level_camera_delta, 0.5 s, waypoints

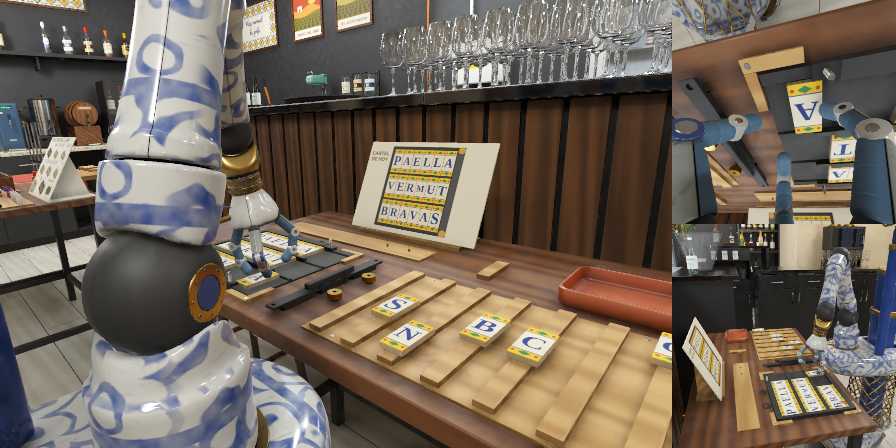R -136 265 724, 17 98 7, -8 -6 100, 65, tips 0 -35 136, 45 26 147, -30 17 136. Base. Camera 291, -1 25 97, 100 4 0

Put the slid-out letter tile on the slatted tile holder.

R484504523508478497463t500514496i470482493m518490491 B500500500
